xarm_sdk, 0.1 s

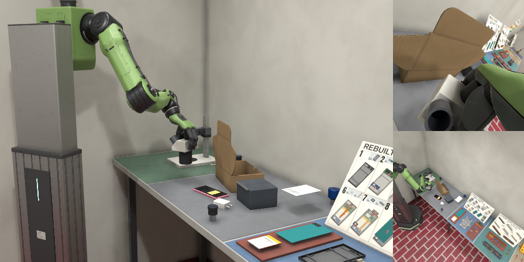R 249 -426 161, -6 -2 -100, -14 -99 3, 66, tips 15 -1 125, 20 80 125, 4 80 125, -12 80 121. Base. Camera -1278 -1239 561, 88 44 -19, 45 -89 0
arm.set_servo_cartesian([249.2, -425.7, 161.2, 178.4, 3.0, -7.8])
arm.set_gripper_position(585)
arm.move_thumb(15.0, -1.3, 124.6)
arm.move_index(20.4, 79.6, 125.3)
arm.move_middle(3.6, 80.0, 125.3)
arm.move_ring(-12.4, 80.2, 121.5)
base.move(0.0, 0.0, 0.0)

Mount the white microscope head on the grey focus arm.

arm.set_servo_cartesian([249.3, -423.8, 163.8, 178.4, 3.0, -7.8])
arm.set_gripper_position(455)
arm.move_thumb(14.0, 32.7, 122.7)
arm.move_index(20.0, 61.9, 122.1)
arm.move_middle(4.1, 69.4, 123.0)
arm.move_ring(-12.1, 75.6, 120.9)
